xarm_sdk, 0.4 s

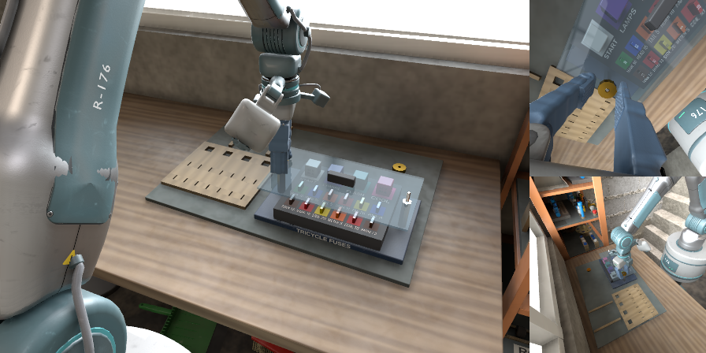R 553 22 98, -11 -3 -99, -95 -30 11, 35. Base. Camera -29 -254 559, 71 37 -60, 44 -90 -4
arm.set_servo_cartesian([552.8, 22.2, 98.0, 173.7, 0.5, -72.4])
arm.set_gripper_position(335)
base.move(0.0, 0.0, 0.0)

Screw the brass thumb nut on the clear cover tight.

arm.set_servo_cartesian([560.4, 13.8, 97.6, 173.4, 0.3, -31.6])
base.move(0.1, -0.1, 0.0)
